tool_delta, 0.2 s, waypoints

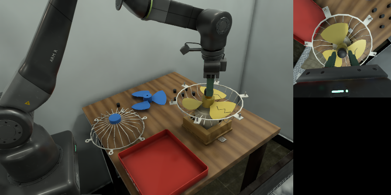R 180 385 600, 0 100 0, 25 0 97, 40. Camera 571, -6 55 83, 99 11 0

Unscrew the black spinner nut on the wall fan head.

R501500501500500541500
